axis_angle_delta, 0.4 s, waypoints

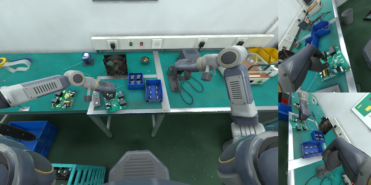R 476 -203 192, 8 11 -99, 64 76 14, 0, tips 21 44 80, 17 46 124, 6 43 74, -10 40 66, -22 39 60. L 466 150 55, 1 0 -100, -36 93 0, 0, tips 15 -36 125, 16 -58 126, 7 -45 64, -10 -41 58, -22 -41 52. Base. Head -2 54. Camera 106 -3 604, 58 -2 -81, -4 -100 0

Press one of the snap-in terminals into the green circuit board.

right position: 0.0 0.0 0.0; thumb: 0.0 0.0 0.0; index: -0.1 0.2 0.0; middle: 0.0 0.0 0.0; ring: 0.0 0.0 0.1; little: 0.0 0.0 0.1
left position: 0.0 0.0 -0.7; rotation: 0.22 0.37 -0.90 0.6; thumb: 0.1 -1.0 -0.3; index: 0.2 1.0 -0.3; middle: 0.0 0.0 0.0; ring: 0.0 0.0 0.0; little: 0.1 0.0 0.0
base: 0.0 0.0 0.0
